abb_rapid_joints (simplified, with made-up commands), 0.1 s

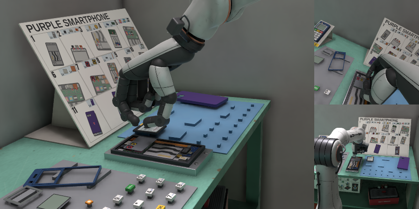R joints 2 4 106 3 37 -11, 666 36 820, 3 18 -98, 99 -10 1, 2, tips 25 50 154, 25 83 156, 9 62 106, -14 57 93, -30 56 84. Torso joints 238. Base. Camera 281 654 1098, 47 -83 -30, -88 -47 -5
MoveAbsJ [2.3,4.1,106.3,2.9,36.5,-10.7], v10, fine, tool0;
g_MoveTo 1.6;
Set_thumb [24.8,49.9,154.3];
Set_index [25.4,83.4,156.4];
Set_middle [9.0,62.2,105.7];
Set_ring [-14.0,57.1,93.5];
Set_little [-30.0,55.7,84.4];
Set_torso [238.4];
Set_base [0.0,0.0,0.0];

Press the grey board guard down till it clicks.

MoveAbsJ [2.5,4.9,106.1,3.5,35.8,-11.1], v50, fine, tool0;
g_MoveTo 1.4;
Set_thumb [24.9,49.8,153.8];
Set_index [25.8,83.7,156.1];
Set_middle [8.8,62.2,105.6];
Set_ring [-14.0,57.1,93.2];
Set_little [-29.6,55.7,84.5];
Set_base [-0.1,0.0,0.0];
